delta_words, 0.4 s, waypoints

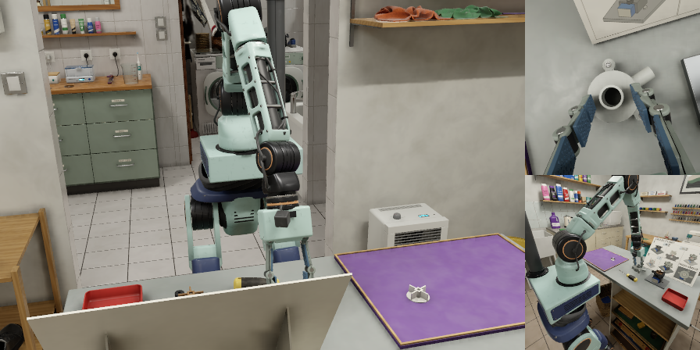R 46 574 872, 8 93 -36, -98 0 -21, 54. Base. Camera 636, -1 34 94, 100 2 0

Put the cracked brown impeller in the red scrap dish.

R left 17 up 61 away 10 tipaway 0 open 5 B500500500
